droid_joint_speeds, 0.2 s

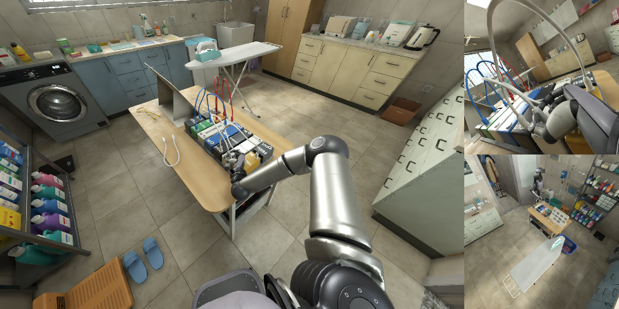R joints 101 39 37 113 -9 85 38, 576 -157 868, 90 39 -16, 40 -91 4, 3, tips 15 26 91, 16 46 93, 6 37 53, -8 36 47. Torso joints 703. Base. Head -18 48. Camera 126 -26 1374, 64 -21 -74, -31 -95 0

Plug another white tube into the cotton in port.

[-0.01, -0.02, 0.01, -0.06, 0.01, -0.05, 0.01, 0.99, 0.000, 0.000, 0.000, 0.000, 0.000, 0.000, 0.000, 0.000, 0.000, 0.000, 0.000, 0.000, 0.000, 0.000, 0.000, 0.00, 0.00, 0.00]
